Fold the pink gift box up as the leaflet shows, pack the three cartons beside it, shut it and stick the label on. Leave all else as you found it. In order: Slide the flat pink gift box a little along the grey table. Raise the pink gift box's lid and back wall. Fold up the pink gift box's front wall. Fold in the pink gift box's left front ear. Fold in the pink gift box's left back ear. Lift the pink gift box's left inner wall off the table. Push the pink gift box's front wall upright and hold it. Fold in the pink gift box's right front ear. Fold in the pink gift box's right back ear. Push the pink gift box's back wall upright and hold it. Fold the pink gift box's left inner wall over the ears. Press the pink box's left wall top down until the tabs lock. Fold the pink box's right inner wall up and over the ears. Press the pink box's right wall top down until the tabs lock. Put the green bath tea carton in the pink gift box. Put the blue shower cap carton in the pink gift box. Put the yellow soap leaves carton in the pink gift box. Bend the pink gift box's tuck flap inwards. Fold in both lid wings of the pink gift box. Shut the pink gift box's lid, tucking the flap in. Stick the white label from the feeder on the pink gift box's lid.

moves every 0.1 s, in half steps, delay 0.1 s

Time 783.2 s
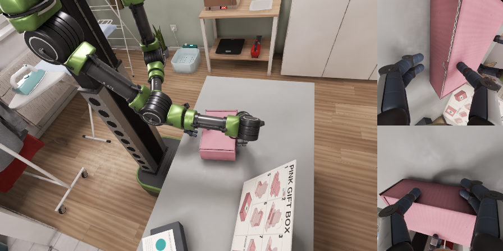C551 R524709396492597524495523403079t500451646i512547647m488547647e446641389 L480705405553583483582445486064t500541646i512460646m488461646e427660502

R527414492516504479500 L499434502487502516500
R530392486519500472500t500501500i500499500 L504418502484500517500t500501499i500501500m500501500
R522384475521498464500t500504500i500496500m500497500 L512414507479496523500
R511392463521498457500t500503500i500497500 L524416510473492529500t500500499m500501500
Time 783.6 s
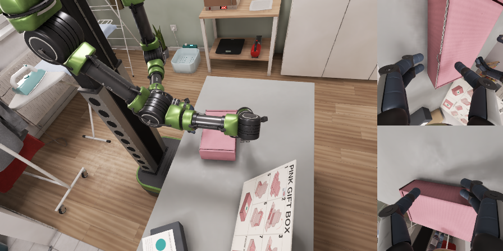C551 R528697395502595531496531405079t500451646i512547647m488547647e444642387 L480696404546586477586451488060t500538646i512460646m488461646e427661505

R489414440518502444500t500506500i500495500m500495500 L535426519468486535500t500496500i500503500m500503500
R466434419515504433500t500502500i500498500m500497500 L543436525466482534500t500498500i500503500m500503500
R441462401510506426500t500504500i500497500m500497500 L542452531473480526500t500496500i500503500m500503500
R423482392502510422500t500508500i500493500m500494500 L540464532480478517500t500491499i500507499m500507499
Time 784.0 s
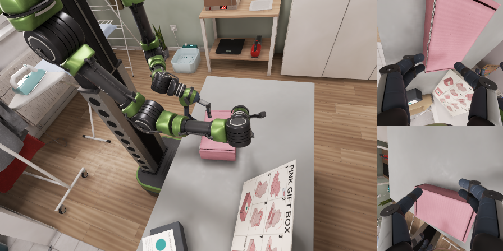C551 R529681386530586540507540409070t500456646i512543646m488544647e435647383 L485683407532588465594467501057t500536645i512462646m488463646e427661507

R408500386493512422500t500502500i500498500m500498500 L534476534487478507500t500499500i500501500m500501500
R398512385485516425500t500506500i500495500m500495500 L532484533493476501500t500494500i500505500m500505500
R390518386476518429500t500498500i500501500m500499500 L528490533496474498500t500502501i500501501m500501501
R386520390470520432500t500501500i500499500 L526494532497474496500t500500501i500503500m500503500
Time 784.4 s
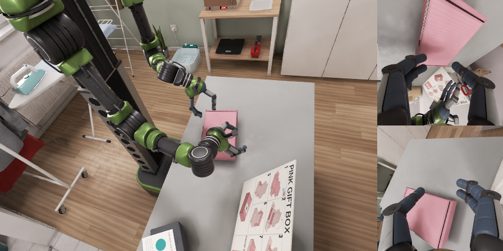C551 R516678367567564536519533407062t500461646i512539647m488540647e415655384 L491678412530586460595474516049t500532645i512466646m488466646e426661508

R384522394465522438500t500499500m500499500 L527496530496474498500
R381522399460524443500 L525498529494474499500t500499500i500503500m500502500
R379522403454524449500t500504500i500497500m500497500 L525498529493472501500t500496499m500502500
R376522405448524452500t500503500m500497500 L523498530493472501500t500497500i500503500m500503500
